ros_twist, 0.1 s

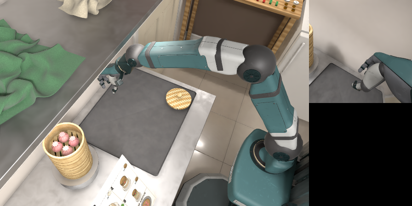R 712 85 272, -1 12 -99, 100 -6 -2, 19, tips 15 23 124, 15 71 126, 6 43 74. Base. Camera 300 545 1016, 24 -54 -81, -87 -49 7

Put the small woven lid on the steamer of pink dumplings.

twist: {linear: {x: -0.081, y: -0.211, z: -0.044}, angular: {x: 0.13, y: -0.06, z: -0.43}}
gripper: {position: 0.019}
thumb: {thumb_x: 0.000, thumb_y: 0.000, thumb_z: 0.000}
index: {index_x: 0.000, index_y: 0.000, index_z: 0.000}
middle: {middle_x: 0.000, middle_y: 0.000, middle_z: 0.000}
cmd_vel: {linear: {x: 0.000, y: 0.000}, angular: {z: 0.00}}
